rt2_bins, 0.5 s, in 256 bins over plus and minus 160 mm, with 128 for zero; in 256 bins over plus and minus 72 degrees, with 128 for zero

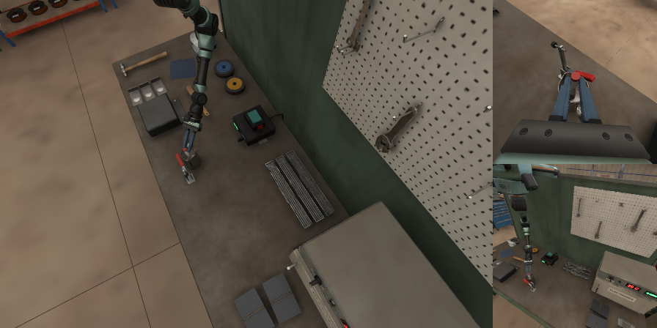R 187 -185 141, 50 -63 -59, -78 -62 0, 16. Camera 862 -130 1200, -40 13 -91, 45 89 -7

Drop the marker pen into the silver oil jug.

0 128 128 122 128 128 128 255
